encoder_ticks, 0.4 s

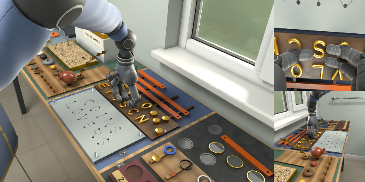R joints 136 2 -115 106 -55 37 72, 616 173 9, 1 -1 -100, -54 84 -1, 25, tips 0 -25 159, 15 23 160, -15 23 160. Torso joints 337. Base. Camera 596 -680 623, 6 83 -55, 100 -6 2
3594,2070,737,3254,1418,2474,2873,25,0,-25,159,15,23,160,-15,23,160,337,0,0,2048

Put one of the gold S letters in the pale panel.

3587,2069,736,3257,1420,2466,2876,26,0,-24,159,15,24,161,-15,24,161,337,0,0,2048
